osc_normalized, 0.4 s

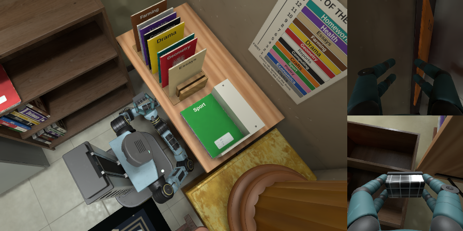R 250 267 605, -9 82 57, 98 -3 21, 67, tips 19 -42 132, 19 41 132, -19 41 132, -19 -42 132. L 646 322 163, 95 -2 -30, -30 1 -95, 37, tips 19 26 131, 19 -27 132, -19 -27 131, -19 26 131. Base. Camera 121 -196 1724, 20 24 -95, 82 -56 3

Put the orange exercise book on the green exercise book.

[0.000, 0.000, 0.000, 0.000, 0.000, 0.000, 0.07, 0.000, 0.000, 0.000, 0.000, 0.000, 0.000, 0.000, 0.000, 0.000, 0.000, 0.000, 0.000, 0.051, -0.005, 0.060, 0.005, -0.201, 0.000, 0.30, 0.000, 0.000, 0.000, 0.000, 0.002, -0.007, 0.000, 0.000, 0.000, 0.000, 0.000, 0.000, 0.000, 0.000, 0.000]
